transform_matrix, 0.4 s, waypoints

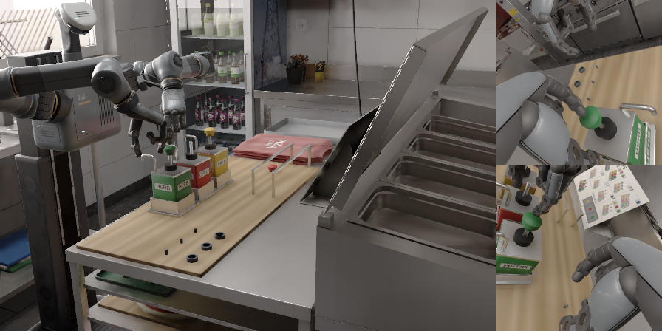R 546 -289 241, -1 -3 -100, 59 81 -3, 28, tips 16 16 124, 26 77 125, 6 44 75, -13 40 67. L 497 -111 230, 0 0 -100, -64 77 0, 29, tips 17 -15 124, 26 -77 125, 6 -44 75, -13 -40 67. Base. Camera 1389 -1451 649, -41 86 -31, 90 43 -2
right matrix: -0.807 0.590 -0.014 0.546 0.590 0.807 -0.029 -0.289 -0.006 -0.032 -0.999 0.241; gripper: 0.028; thumb: 0.016 0.016 0.124; index: 0.026 0.077 0.125; middle: 0.006 0.044 0.075; ring: -0.013 0.040 0.067
left matrix: -0.772 -0.636 -0.003 0.497 -0.636 0.772 0.002 -0.111 0.001 0.003 -1.000 0.230; gripper: 0.029; thumb: 0.017 -0.015 0.124; index: 0.026 -0.077 0.125; middle: 0.006 -0.044 0.075; ring: -0.013 -0.040 0.067
base: 0.000 0.000 0.000

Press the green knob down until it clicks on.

right matrix: -0.809 0.588 -0.019 0.547 0.588 0.808 -0.027 -0.288 -0.001 -0.033 -0.999 0.241; thumb: 0.017 0.016 0.124; middle: 0.006 0.044 0.074
left matrix: -0.772 -0.636 0.004 0.494 -0.636 0.772 -0.007 -0.110 0.002 -0.008 -1.000 0.218; index: 0.027 -0.077 0.125; middle: 0.006 -0.044 0.074; ring: -0.013 -0.041 0.066
